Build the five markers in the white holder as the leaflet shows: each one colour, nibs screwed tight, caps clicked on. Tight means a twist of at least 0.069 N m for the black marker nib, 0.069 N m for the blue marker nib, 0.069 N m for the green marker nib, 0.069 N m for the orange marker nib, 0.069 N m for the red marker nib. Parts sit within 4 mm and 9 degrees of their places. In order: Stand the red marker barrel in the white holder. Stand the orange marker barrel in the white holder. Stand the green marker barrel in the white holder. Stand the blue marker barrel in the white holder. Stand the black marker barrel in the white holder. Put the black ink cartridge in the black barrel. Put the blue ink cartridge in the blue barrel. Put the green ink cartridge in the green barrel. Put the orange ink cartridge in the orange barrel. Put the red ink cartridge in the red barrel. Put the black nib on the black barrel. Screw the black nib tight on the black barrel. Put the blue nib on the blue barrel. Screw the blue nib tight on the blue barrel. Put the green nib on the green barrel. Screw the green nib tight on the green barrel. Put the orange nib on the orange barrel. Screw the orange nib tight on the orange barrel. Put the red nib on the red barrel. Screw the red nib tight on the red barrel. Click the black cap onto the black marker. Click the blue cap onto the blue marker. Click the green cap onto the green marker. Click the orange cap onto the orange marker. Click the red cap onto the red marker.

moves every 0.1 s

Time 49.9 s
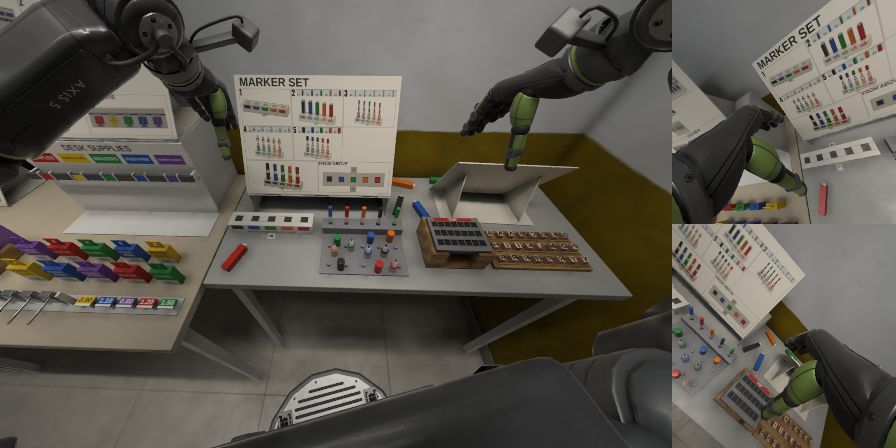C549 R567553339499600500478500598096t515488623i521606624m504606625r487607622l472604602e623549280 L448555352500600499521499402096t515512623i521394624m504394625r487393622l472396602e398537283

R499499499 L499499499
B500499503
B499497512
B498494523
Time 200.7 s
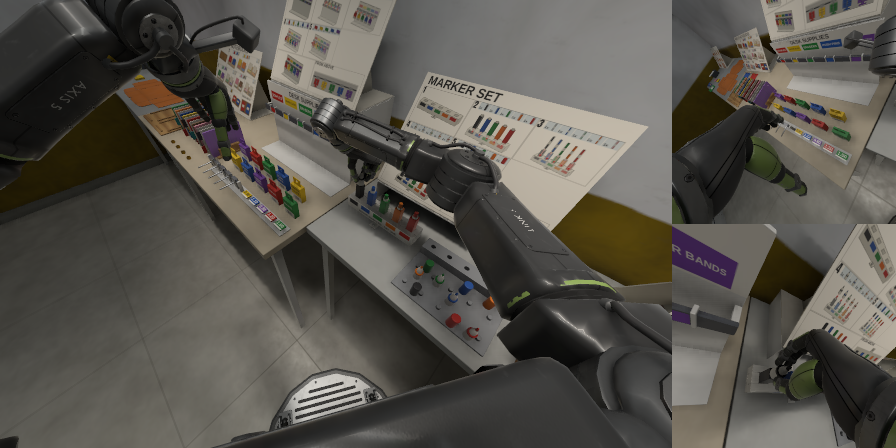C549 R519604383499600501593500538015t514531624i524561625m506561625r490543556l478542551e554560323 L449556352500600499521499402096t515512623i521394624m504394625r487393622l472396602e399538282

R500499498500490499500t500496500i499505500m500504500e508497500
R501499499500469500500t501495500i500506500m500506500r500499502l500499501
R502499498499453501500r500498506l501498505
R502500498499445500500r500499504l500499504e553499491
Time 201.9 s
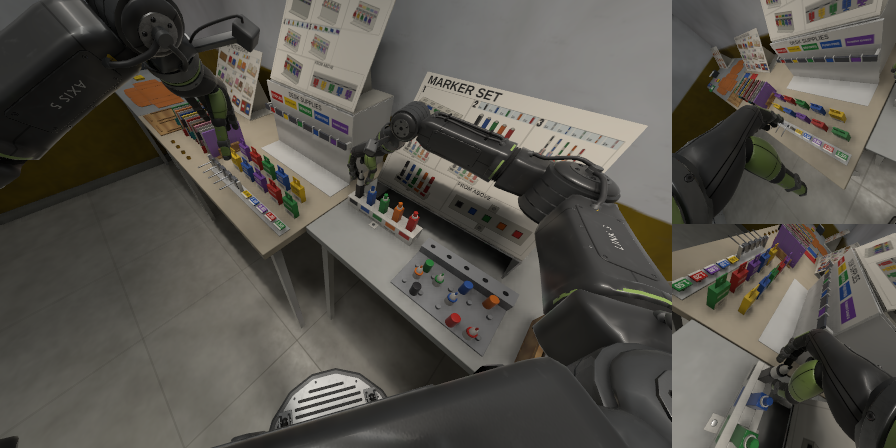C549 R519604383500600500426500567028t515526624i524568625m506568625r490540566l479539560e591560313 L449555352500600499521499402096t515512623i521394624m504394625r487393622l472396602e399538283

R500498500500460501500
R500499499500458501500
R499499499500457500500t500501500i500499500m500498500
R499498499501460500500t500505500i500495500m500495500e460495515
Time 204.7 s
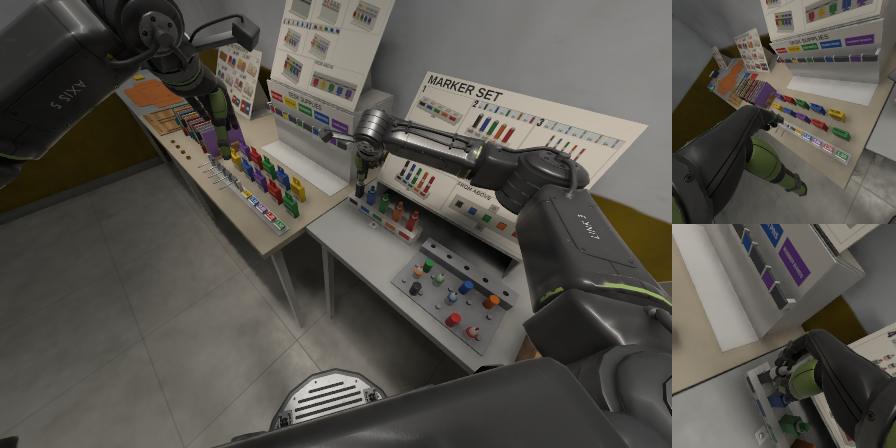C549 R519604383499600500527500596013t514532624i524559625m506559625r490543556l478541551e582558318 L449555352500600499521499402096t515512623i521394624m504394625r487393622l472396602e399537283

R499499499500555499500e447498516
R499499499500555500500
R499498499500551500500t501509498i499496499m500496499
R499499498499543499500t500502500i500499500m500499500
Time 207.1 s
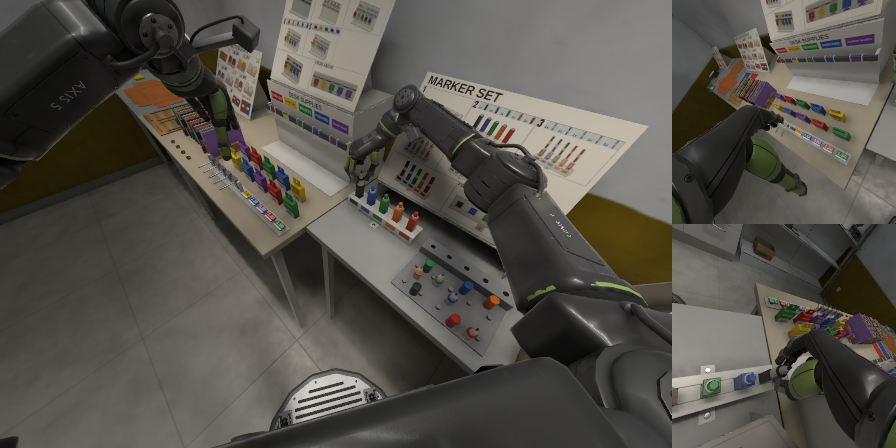C549 R519604383500600499401499485017t515531625i524563625m506563626r490540566l478539560e570560321 L449556352500600499521499402096t515512623i521394624m504394625r487393622l472396602e399538282

Rt500505500i500495500
Rt500500499i499494500m500499500
Rt500505498i499498499m500498498
Rt501512496i499496498m499495497r500500498l501500498
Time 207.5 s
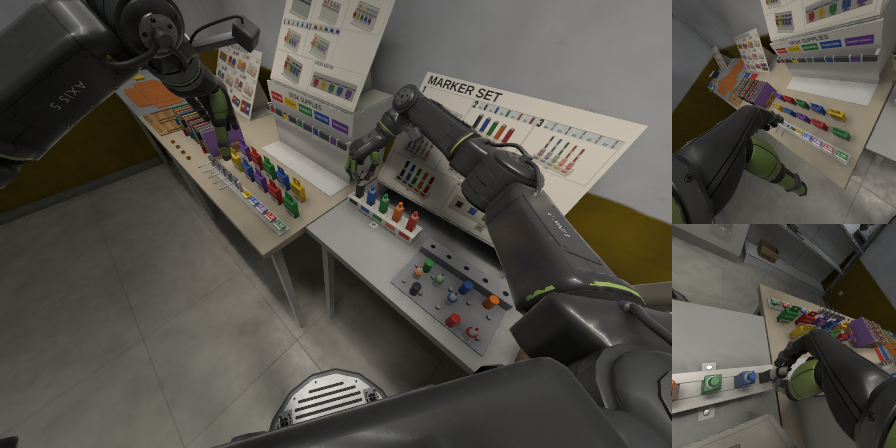C549 R519604383500600500401500484015t515531624i524560626m506561625r490540566l478539560e569560321 L449555352500600499521499402096t515512623i521394624m504394625r487393622l472396602e399538283

R499499499t502516496i499496498m499494498r500500497
R500499499t501513497l501501497
Rt501511497r500500497
Ri499494498r500500497l501500498
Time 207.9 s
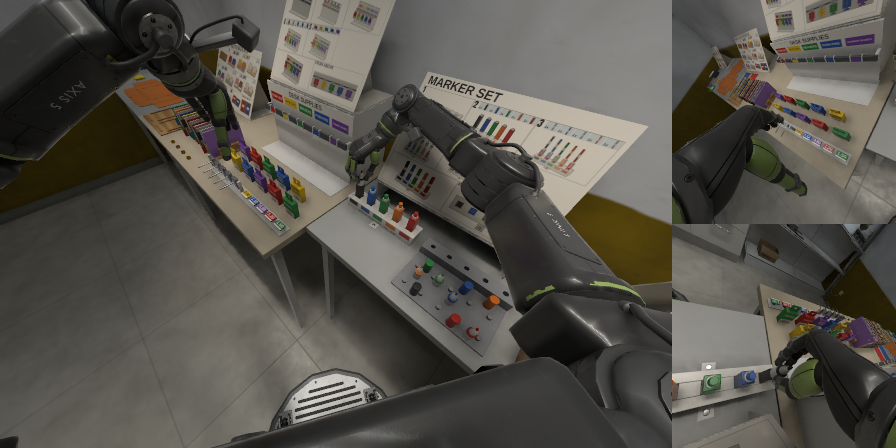C549 R519604383500600500401500484013t515533624i524561626m506561626r490540563l479540557e569560321 L449555352500600499521499402096t515512623i521394624m504394625r487393622l472396602e399538282

Rr500500497l500500498
hold
Rr500500497l500500498
R500500499500510499500
R500500498500524500500r500501497l500501498e531503493
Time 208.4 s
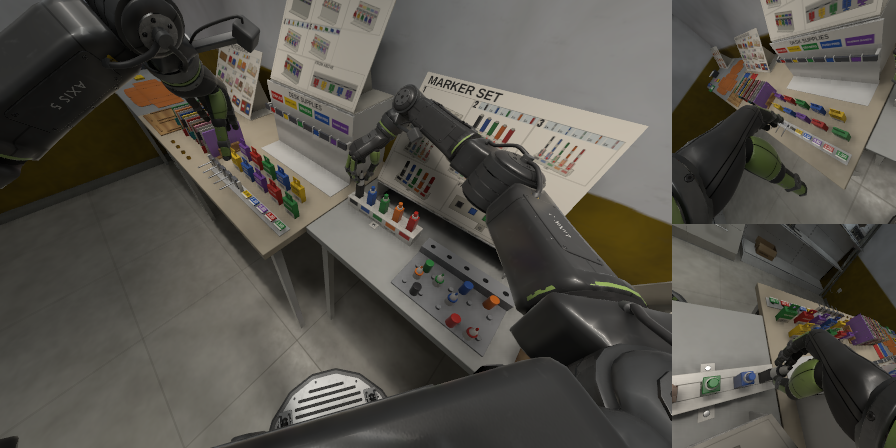C549 R519605383500600500401500490013t515533624i524560625m506561626r490540559l479540554e571560321 L449555352500600499521499402096t515512623i521394624m504394625r487393622l472396602e399538282

R501499498500534500500l500501498
R501499498500541500500t501513496i498494498m500494497
R500500498500543500500t501515496i498493498m500493497r499501499l500501499
R499500498500541501500t501515495l500501499
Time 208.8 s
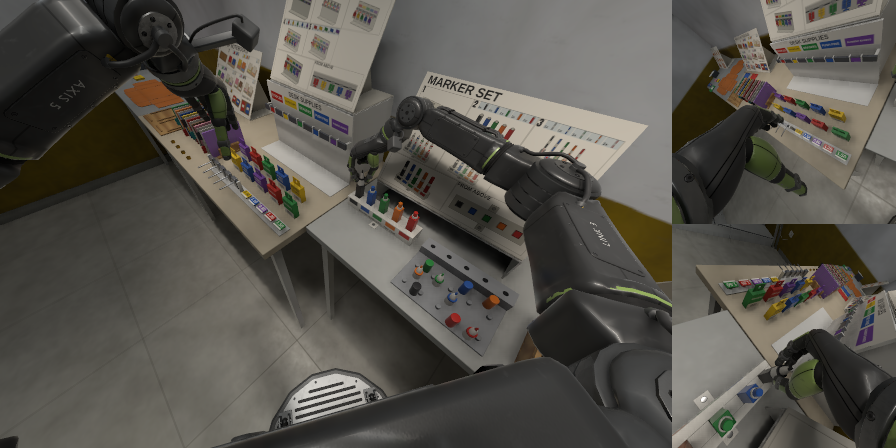C549 R519604383501600500408501539013t515533624i524560625m506561625r490541557l478541552e587560315 L449555352500600499521499402096t515512623i521394624m504394625r487393622l472396602e399538283

R499500498500540501500r500501499
R500500498500540500500i499492497r500502499
R500499499500541500500m500492497
R500499499500542500500
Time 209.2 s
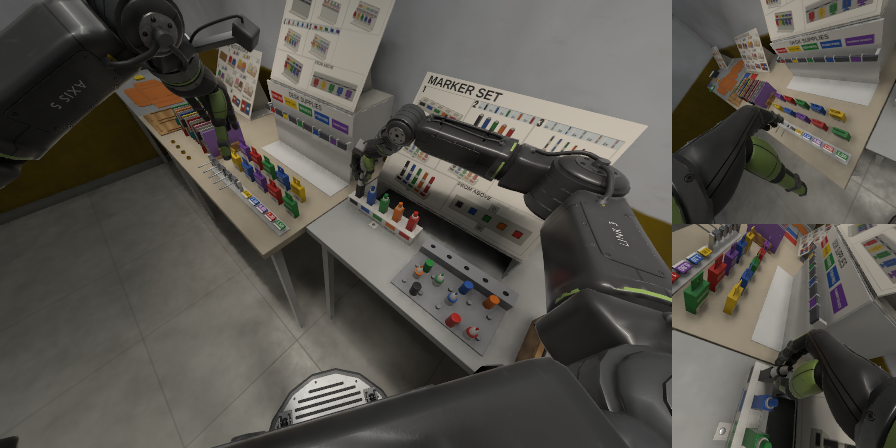C549 R519604383499600500453500588013t514533624i524560625m506561625r490543556l478542551e591557313 L449555352500600499521499402096t515512623i521394624m504394625r487393622l472396602e399538283

R499500499500545500500
R499500499500551500500
R499499499500554499500e460499516
R499499499500556499500
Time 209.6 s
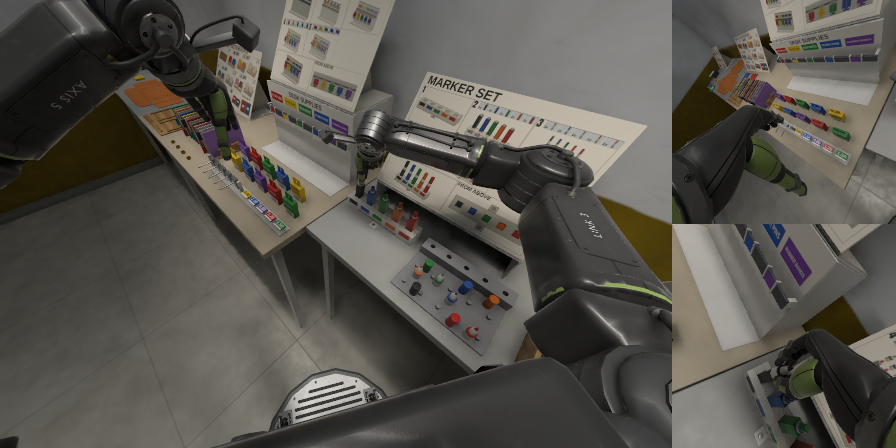C549 R519605383499600500526500597012t514533624i524560625m506561625r490543556l478542551e580557319 L449556352500600499521499402096t515512623i521394624m504394625r487393622l472396602e399538283

R499499499500555500500e448500514
R499499499500555500500t502514496i499494498m500493497
R499499499499548499500t501506498i499497499m500497498
R499499498499537500500t500499500i500501500m500501500
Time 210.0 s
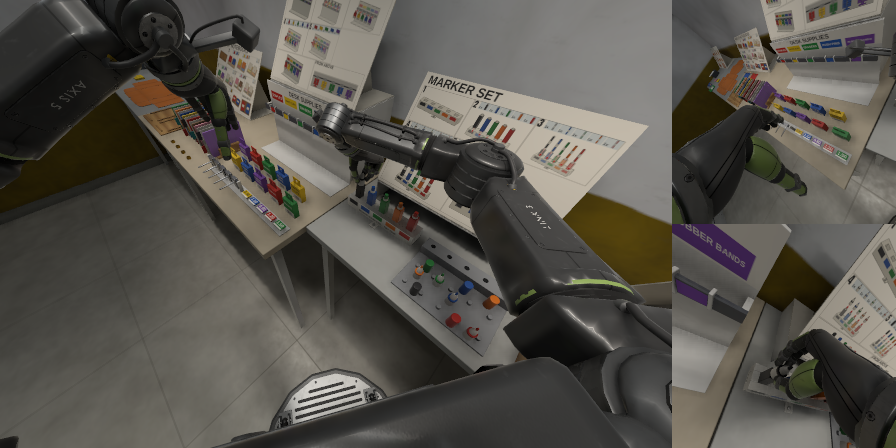C549 R519605383500600501587500549013t514533624i524560625m506561625r490543556l478542551e558557323 L449555352500600499521499402096t515512623i521394624m504394625r487393622l472396602e399538283

R500499498500515500500t500497500i500503500m500503500
R501499498500490500500t500496500i500505500m500504500e509498500
R502499498500468500500t501494500i500507500m500506500r500499502l500499501
R502499499499453500500t501496500i500505500r500498506l501498505e546497495
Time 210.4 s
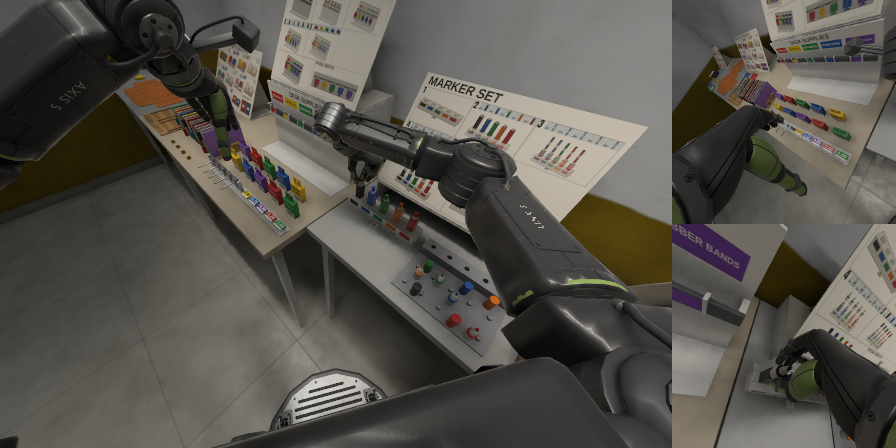C549 R519605383500600501583500556023t514528624i524565625m506565625r490543556l478542551e561557323 L449556352500600499521499402096t515512623i521394624m504394625r487393622l472396602e399538282

R501500499499446500500r500499504l500499504
R500499498500444500500r500497504l500499503e551499487
R500499498500443501500r500498504l501498503
R500499499500443501500
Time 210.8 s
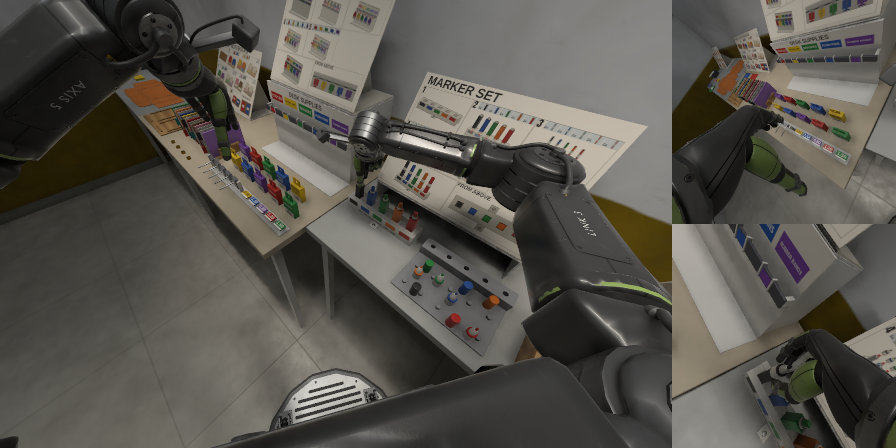C549 R519605383500600499513501599027t515526624i524567625m506568625r490539562l478539556e582557318 L449555352500600499521499402096t515512623i521394624m504394625r487393622l472396602e399538283

R500498499500448501500l501499502e529498487
R500498500500455501500r500501502l500500501
R500497500500459501500
R500498500500460501500l500501501
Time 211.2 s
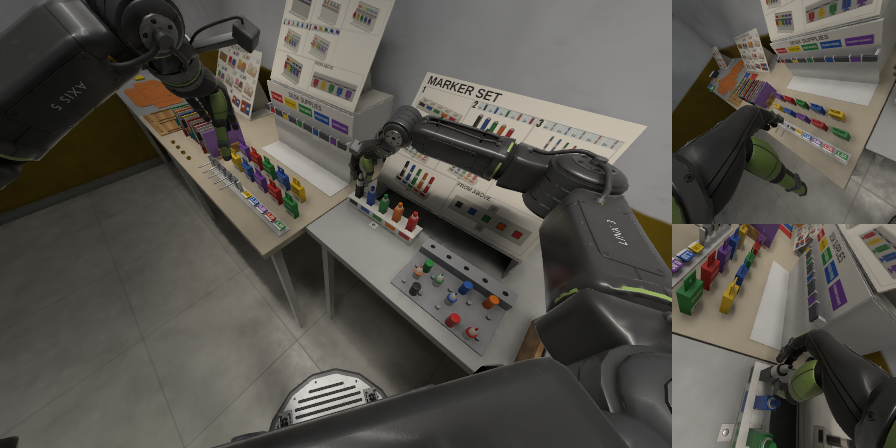C549 R519605383501600499445501583028t515526624i524568625m506568625r490540565l479538558e591557313 L449556352500600499521499402096t515512623i521394624m504394625r487393622l472396602e399538283

R500498500500461501500
R500499500500461501500l500501501
R500499499500459501500
R499498499501458500500
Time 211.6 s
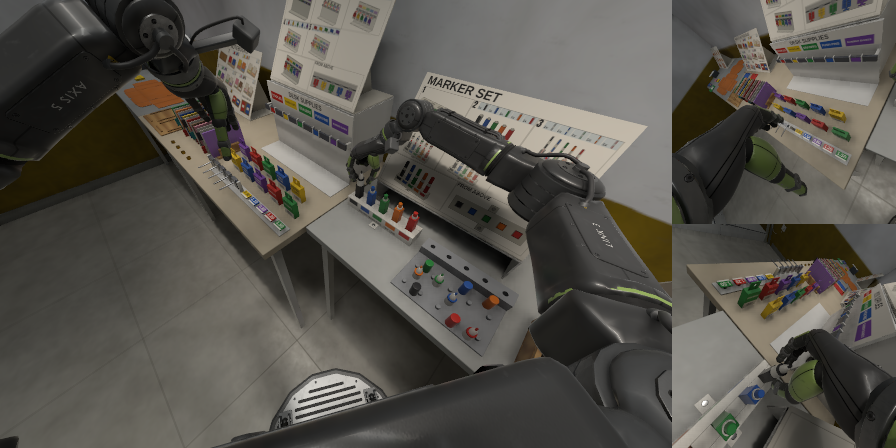C549 R519605383500600499407500537028t515526624i524568625m506568625r490540566l478539559e586561316 L449556352500600499521499402096t515512623i521394624m504394625r487393622l472396602e399538283

R499498499501459500500t500505500i500496500m500495500
R499499499500465500500
R499498498500475500500m500495500
R500498498501488500500t500504500i500496500m500495500
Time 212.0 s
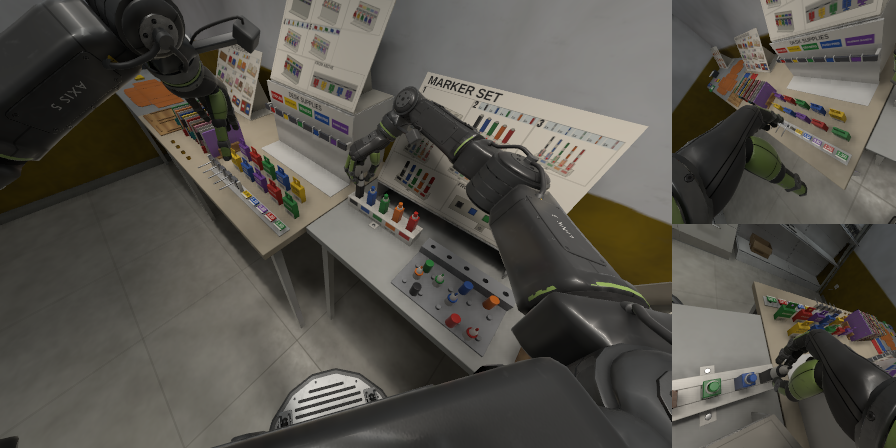C549 R519605383500600499401500487019t515530624i524564625m506564626r490540566l478539559e570560321 L449556352500600499521499402096t515512623i521394624m504394625r487393622l472396602e399538282

Ri500496500m500495500
Rt500501500i500496500m500494499
Ri499500500m500499499
Rt501507498i499499499m500497498
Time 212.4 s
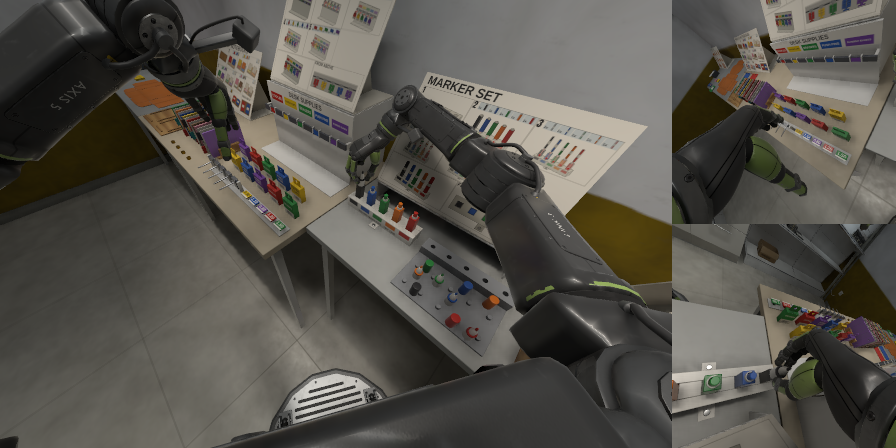C549 R519605383500600500401500484016t515530625i524561625m506560626r490540566l478539559e569560321 L449555352500600499521499402096t515512623i521394624m504394625r487393622l472396602e399538283

Rt501514496i499496499m500495498r500500497l501500497
Rt502517495i499493498m500493497
Rr500500497
R500498498500501500500t502517494i498491497m500490496r500500497l501500498
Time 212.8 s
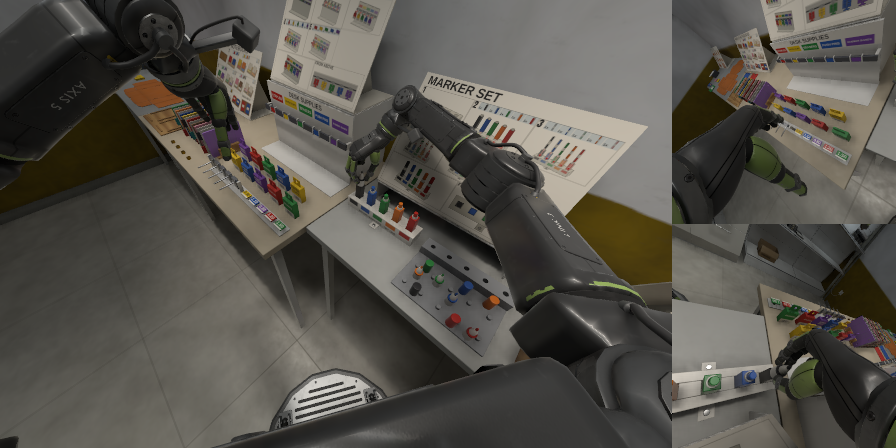C549 R520605383500600500401500484013t515533624i524561625m506560625r490540563l479539557e569560321 L449556352500600499521499402096t515512623i521394624m504394625r487393622l472396602e399538282

R500499498500507500500t502524490i498487495m500487494l500500498
R500499499500513500500r500500497l500500498
R500499499500520500500t502525490m499487494r500500497l500500498
R501499498500527499500l500501498e530501490
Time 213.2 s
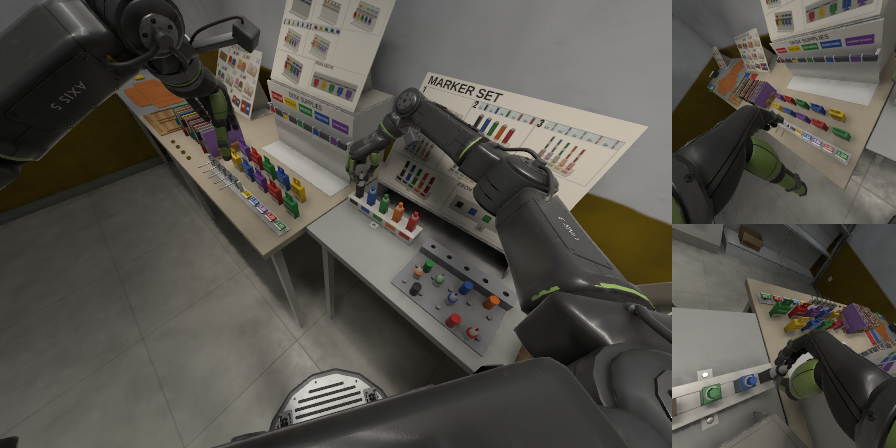C549 R519605383500600500400500503012t515534624i525560625m507560625r490540560l479539554e576561319 L449556352500600499521499402096t515512623i521394624m504394625r487393622l472396602e399538282

R501499498500535499500
R500499498500539500500t504525490m499486494r500501498l500501498
R500499498500541501500
R500499498501541500500
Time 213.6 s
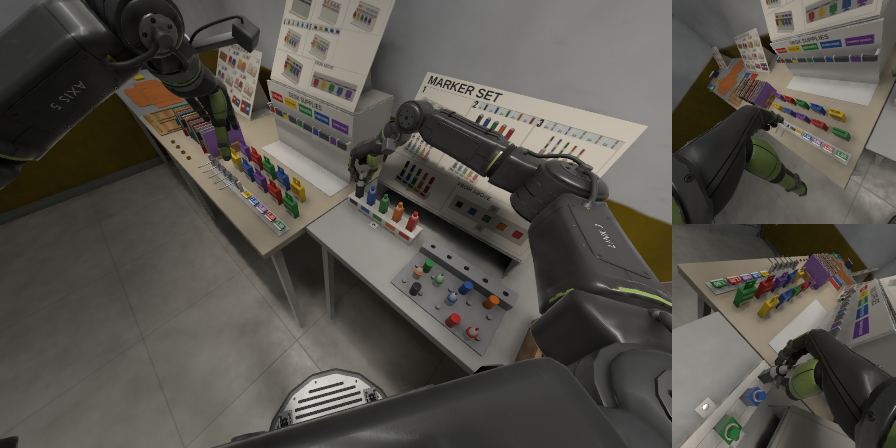C549 R519605383500600499417500556011t514534624i525560625m505560625r490541557l478541552e589560314 L449555352500600499521499402096t515512623i521394624m504394625r487393622l472396602e399538283

R499499499501540500500m500487494r499501499l500501499e508487497
R499499499500540500500
R499499498500533500500
R499499499500524500500r500502499
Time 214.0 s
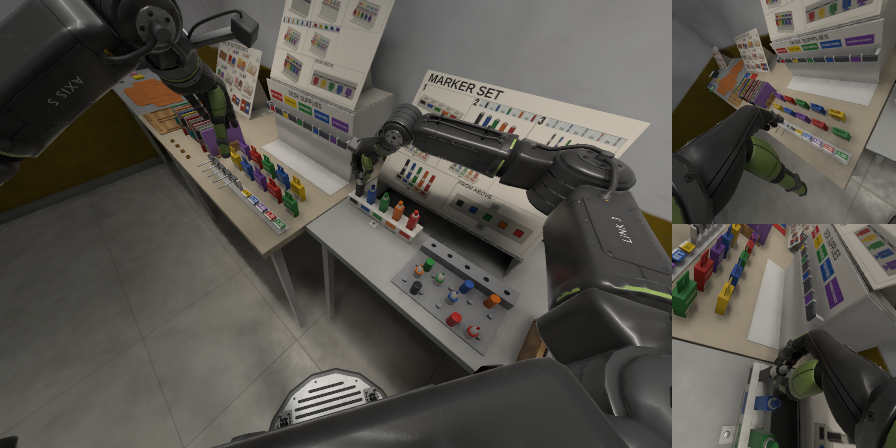C549 R519604383500600500455500589011t515534624i525560625m505559625r490541556l478542551e591554314 L449554352500600499521499402096t515512623i521394624m504394625r487393622l472396602e399537283

R500499499500520500500
R500499499500519500500
R499499499500519500500
R499499499500519500500
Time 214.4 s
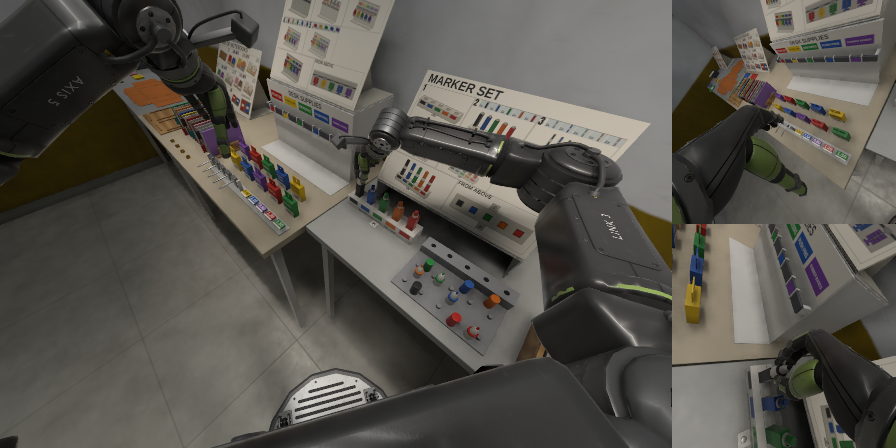C549 R519604383500600500484500599011t515534624i525560625m505559625r490543556l478542551e587554315 L449554352500600499521499402096t515512623i521394624m504394625r487393622l472396602e399537283

R499499499500518500500
R500499499500518500500
R500499499500518500500
R500499499500519500500
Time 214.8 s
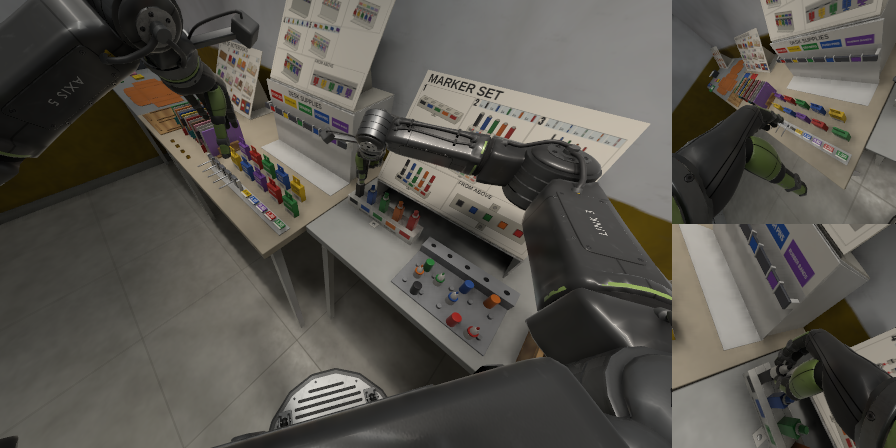C549 R519604383499600500516500599011t513534624i525560625m505559625r490543556l478542551e582554318 L449554352500600499521499402096t515512623i521394624m504394625r487393622l472396602e399537283

R500499499500518500500
R500499499500518500500
R500499499499519500500t508525490i497488496e481496506
R500499499499518499500
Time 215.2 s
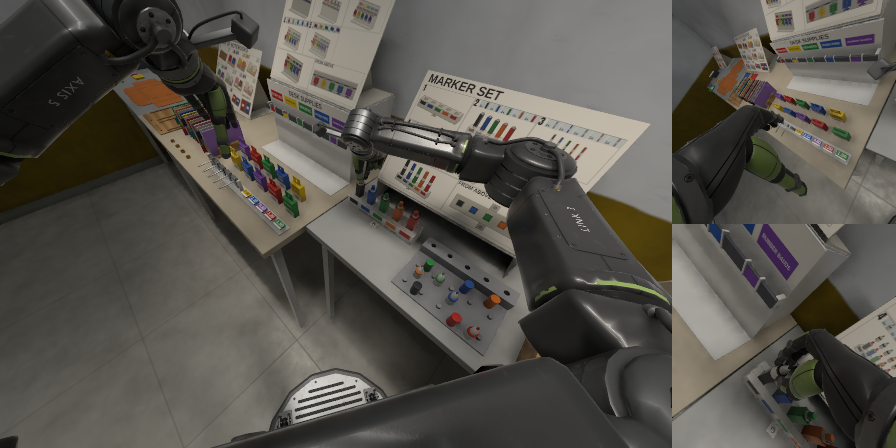C549 R519604383499600500539500592011t512534624i525559625m506560625r490543556l478542551e575554320 L449555352500600499521499402096t515512623i521394624m504394625r487393622l472396602e399537283

R501499499500514499500
R501499498500509500500
R501498498500507500500
R500498499500507500500t510525490
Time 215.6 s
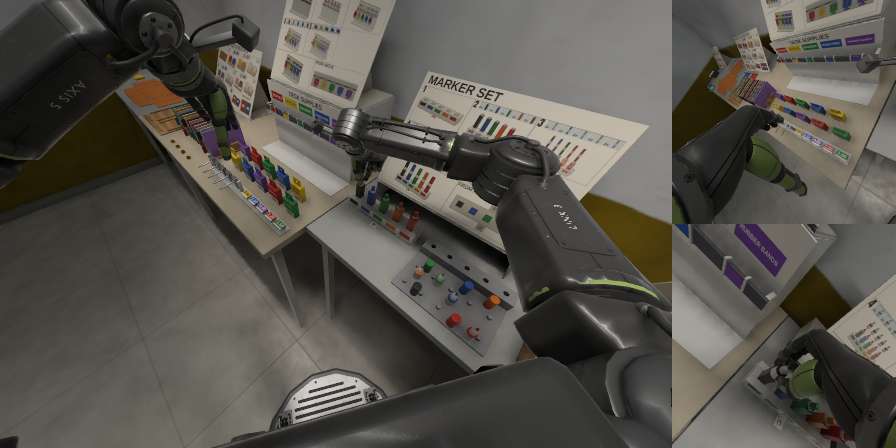C549 R519605383500600500557500582011t512534624i525559625m506560626r490543556l478542551e571555321 L449555352500600499521499402096t515512623i521394624m504394625r487393622l472396602e399537282

R500499499500507500500
R500499499500506500500
R501498499500506500500
R500499499500498500500
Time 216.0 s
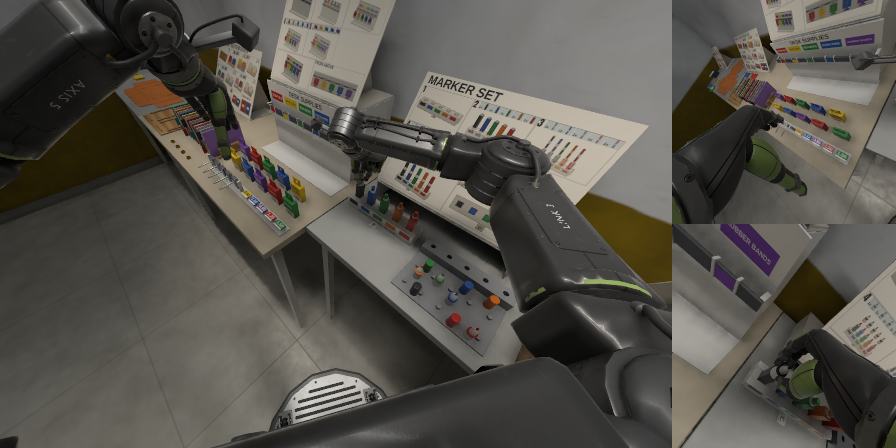C549 R519605383500600500564500576011t512534624i525559625m506560625r490543556l478542551e568555322 L449555352500600499521499402096t515512623i521394624m504394625r487393622l472396602e399537283

Rt511525489
hold
hold
Rt510525490i496487495
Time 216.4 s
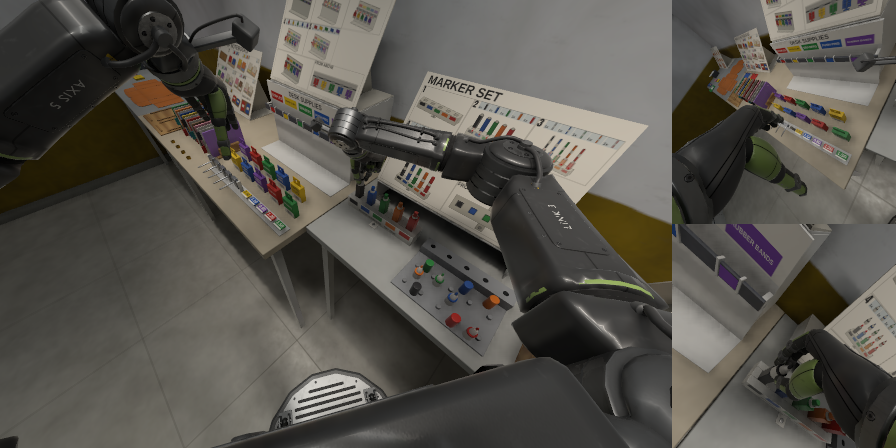C549 R519605383500600500561500579011t513534623i525559625m506560625r490543556l478542551e569555321 L449555352500600499521499402096t515512623i521394624m504394625r487393622l472396602e399537283

Rt506514496i498493498m500492497
Rt501501500i500499500m500499500
Rt500498500i501502500m500502500
Rt501497500i500504500m500504500
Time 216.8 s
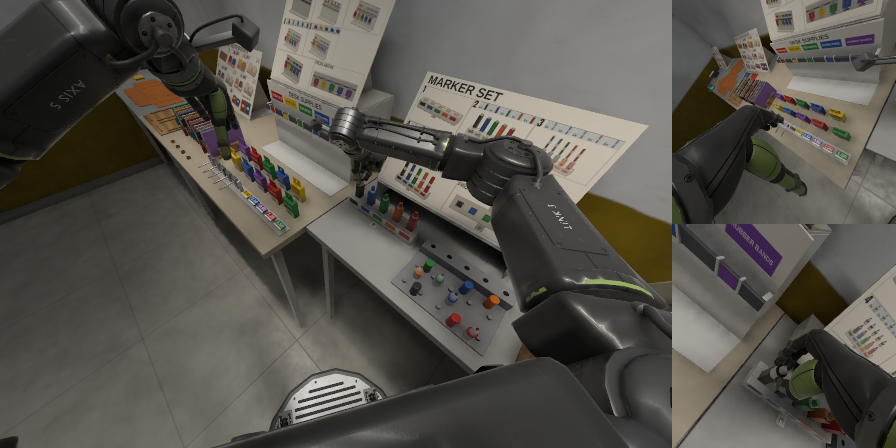C549 R519605383500600500561500579016t513531624i525561625m506562626r490543556l478542551e569555322 L449555352500600499521499402096t515512623i521394624m504394625r487393622l472396602e399537283

Rt501493500i500508500m500509500r500499502l500499501
Rt502493500i499508500r500498504l500499504
Rt501496500i499505500m500504499r500499503l500499503
Rt501499500r500499506l501499505
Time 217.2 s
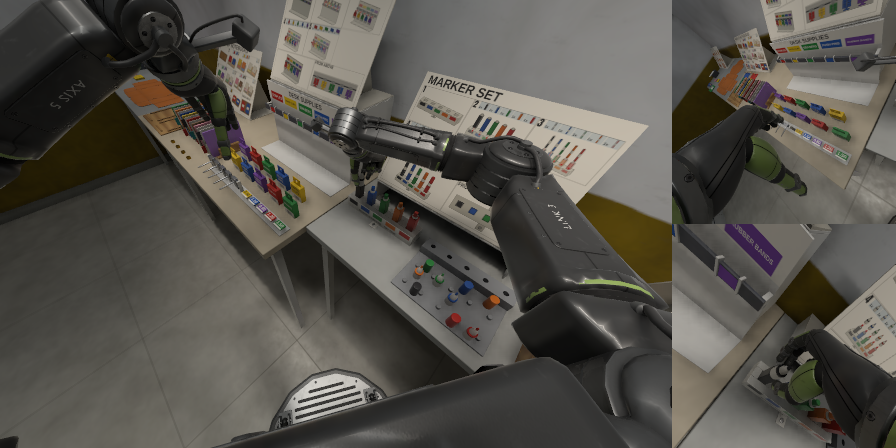C549 R519605383500600500561500579029t514525624i524569625m506569625r490542559l478540554e569555321 L449555352500600499521499402096t515512623i521394624m504394625r487393622l472396602e399537283

R500492499
R500480499r500500504l500500503
R504475491500494500500r500500502l500500502
R514481475500482500500r500500502
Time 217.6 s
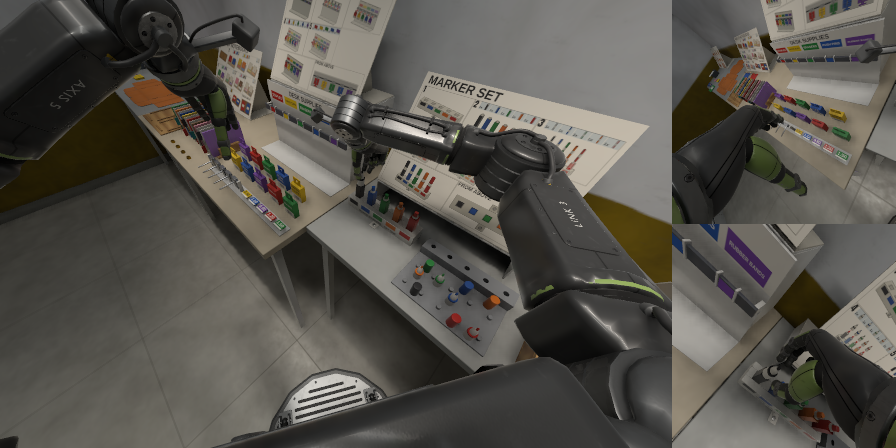C549 R520598380500600500555500583029t515525624i524569625m506569625r490541564l478540558e572552321 L449555352500600499521499402096t515512623i521394624m504394625r487393622l472396602e399537282

R522491462500473500500e556497481
R526499456500469500500l501500501e561499473
R526504454499467500500r500499501e560502467
R524507455499467500500e557505461
